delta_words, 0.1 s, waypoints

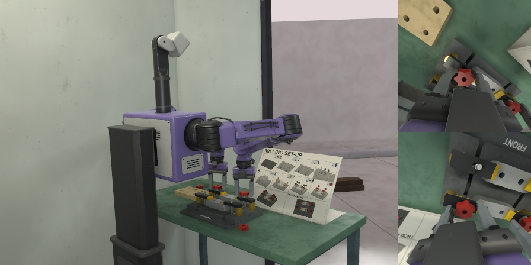R 187 512 1657, 0 100 0, -94 0 34, 56. L 71 513 1780, 0 100 0, 94 1 -34, 56. Base. Camera 613, -1 13 99, 100 4 0

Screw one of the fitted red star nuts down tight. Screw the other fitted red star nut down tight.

R right 0 ccw 32 L right 0 ccw 31 B500500500
